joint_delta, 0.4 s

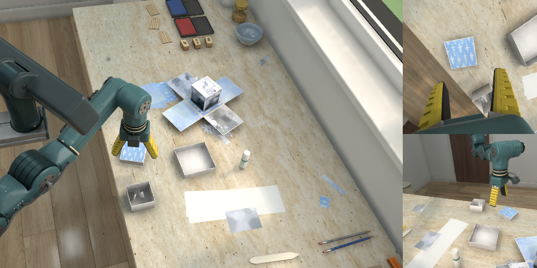R joints -36 17 65 27 0 -109 144, 432 240 77, -1 0 -100, 95 -31 -1, 88. Torso joints 179. Camera 272 -518 1168, 27 56 -78, 95 -30 11

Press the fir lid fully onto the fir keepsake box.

R462584409453500557587499
